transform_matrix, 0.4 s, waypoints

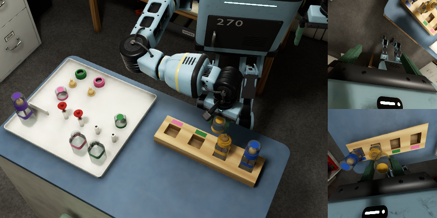R 474 -64 989, 0 -1 -100, -37 -93 1, 43. L 273 207 1197, 0 0 -100, 0 -100 0, 110. Base. Camera 1186 -163 2019, -59 -7 -81, -12 99 0
right matrix: 0.930 -0.369 -0.001 0.474 -0.369 -0.930 -0.008 -0.064 0.002 0.007 -1.000 0.989; gripper: 0.043
left matrix: 1.000 0.000 0.002 0.273 0.000 -1.000 -0.002 0.207 0.002 0.002 -1.000 1.197; gripper: 0.110
base: 0.000 0.000 0.000

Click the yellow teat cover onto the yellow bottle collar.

right matrix: 0.915 -0.404 -0.002 0.482 -0.404 -0.915 -0.008 -0.036 0.001 0.008 -1.000 0.988; gripper: 0.038
left matrix: 1.000 0.001 0.019 0.273 0.001 -1.000 -0.005 0.207 0.019 0.005 -1.000 1.197
